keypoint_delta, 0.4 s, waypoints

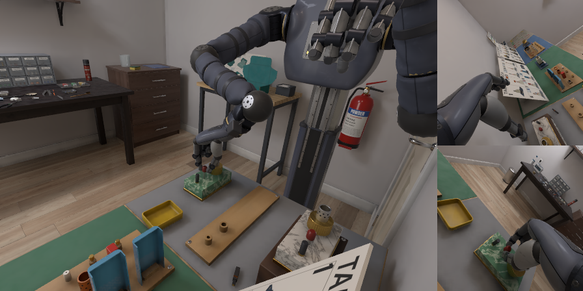R -13 332 536, -5 100 1, -93 -5 36, 2, tips 16 35 124, 16 59 125, 7 45 63, -10 42 56, -22 42 51. L 148 17 307, -11 99 -13, 63 17 75, 96, tips 15 12 123, 21 -106 124, 4 -106 125, -13 -107 122, -28 -104 102. Camera 404, 3 44 90, 100 -7 0

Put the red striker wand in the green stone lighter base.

R499509501497500499506501496t501511496i502489496m500499501r500500500l500500500 L500500500
